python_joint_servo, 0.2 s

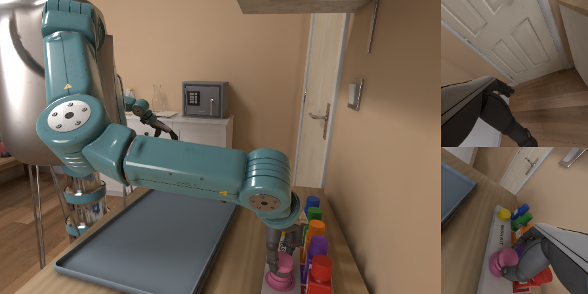R joints 1 52 17 65 84 -65 -63, 383 -580 82, 0 1 -100, 91 41 0, 24, tips 15 18 125, 16 71 125, 6 44 63. L joints -25 52 -4 117 21 -44 35, 336 368 43, 0 0 -100, -100 0 0, 96, tips 15 12 123, 21 -106 124, 4 -106 125. Torso joints 381. Base. Camera 111 -915 419, 37 89 -28, 93 -38 2
right.servo_j([0.023, 0.911, 0.289, 1.142, 1.459, -1.128, -1.093])
right.gripper.move(0.024)
right.move_thumb(0.015, 0.018, 0.125)
right.move_index(0.016, 0.071, 0.125)
right.move_middle(0.006, 0.044, 0.063)
left.servo_j([-0.431, 0.903, -0.075, 2.048, 0.366, -0.776, 0.611])
left.gripper.move(0.096)
left.move_thumb(0.015, 0.012, 0.123)
left.move_index(0.021, -0.106, 0.124)
left.move_middle(0.004, -0.106, 0.125)
torso.move(0.381)
base.move(0.000, 0.000, 0.000)

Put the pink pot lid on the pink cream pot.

right.servo_j([0.021, 0.906, 0.287, 1.146, 1.452, -1.120, -1.092])
right.gripper.move(0.010)
right.move_thumb(0.016, 0.033, 0.122)
right.move_index(0.017, 0.059, 0.122)
right.move_middle(0.006, 0.045, 0.063)
